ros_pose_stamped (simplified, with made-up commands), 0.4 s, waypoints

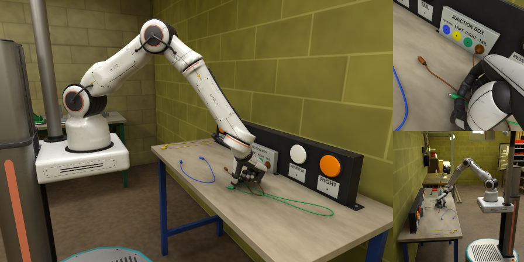R 596 -227 -3, -7 28 -96, 96 27 1, 0, tips 24 61 153, 25 86 155, 9 61 96, -14 58 86, -30 58 77. Base. Camera 22 -972 452, 44 87 -24, 89 -45 1
pose: {position: {x: 0.5957, y: -0.2270, z: -0.0026}, orientation: {x: -0.599, y: -0.787, z: -0.091, w: 0.115}}
gripper: {position: 0.0000}
thumb: {thumb_x: 0.0244, thumb_y: 0.0611, thumb_z: 0.1533}
index: {index_x: 0.0254, index_y: 0.0864, index_z: 0.1549}
middle: {middle_x: 0.0089, middle_y: 0.0608, middle_z: 0.0961}
ring: {ring_x: -0.0138, ring_y: 0.0576, ring_z: 0.0859}
little: {little_x: -0.0298, little_y: 0.0575, little_z: 0.0773}
base: {forward: 0.0000, left: 0.0000, turn_left: 0.000}

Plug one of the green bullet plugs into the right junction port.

pose: {position: {x: 0.5969, y: -0.2248, z: 0.0293}, orientation: {x: -0.601, y: -0.786, z: -0.086, w: 0.114}}
gripper: {position: 0.0006}
thumb: {thumb_x: 0.0265, thumb_y: 0.0731, thumb_z: 0.1464}
index: {index_x: 0.0277, index_y: 0.0737, index_z: 0.1495}
middle: {middle_x: 0.0089, middle_y: 0.0620, middle_z: 0.0899}
ring: {ring_x: -0.0147, ring_y: 0.0590, ring_z: 0.0800}
little: {little_x: -0.0303, little_y: 0.0592, little_z: 0.0723}
base: {forward: 0.0001, left: 0.0003, turn_left: 0.000}
